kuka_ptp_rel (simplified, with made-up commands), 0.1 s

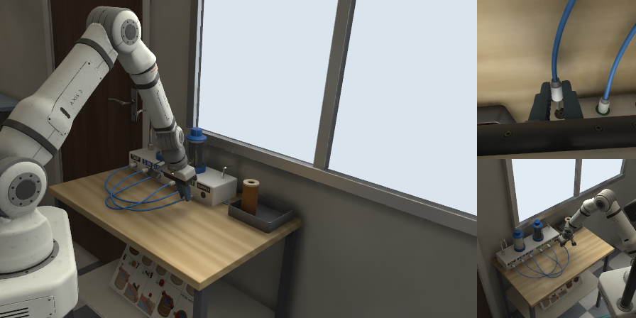R joints -36 41 110 -22 12 34, 534 322 53, 30 12 -95, -38 92 0, 14. Torso joints 518. Camera 134 -813 616, 43 84 -33, 90 -43 8

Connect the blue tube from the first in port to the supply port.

PTP_REL {A1 0.03, A2 0.24, A3 -0.26, A4 1.50, A5 0.04, A6 -2.10}
GRIP(0.3)
